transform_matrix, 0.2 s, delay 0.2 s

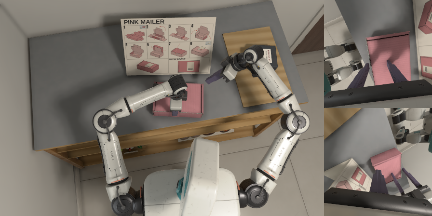R 550 -142 140, -1 53 -85, -81 48 32, 0. L 458 17 80, 2 -1 -100, 99 -11 2, 66. Base. Camera 12 107 1373, 32 -2 -95, -6 -100 0
right matrix: -0.579 -0.815 -0.014 0.550 -0.693 0.484 0.534 -0.142 -0.428 0.320 -0.845 0.140; gripper: 0.000
left matrix: 0.107 0.994 0.015 0.458 0.994 -0.107 -0.010 0.017 -0.008 0.016 -1.000 0.080; gripper: 0.066
base: 0.000 0.000 0.000

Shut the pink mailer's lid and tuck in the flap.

right matrix: -0.104 -0.993 0.047 0.527 -0.900 0.114 0.421 -0.166 -0.424 0.001 -0.906 0.148
left matrix: 0.106 0.994 0.006 0.458 0.994 -0.106 -0.008 0.018 -0.008 0.007 -1.000 0.076
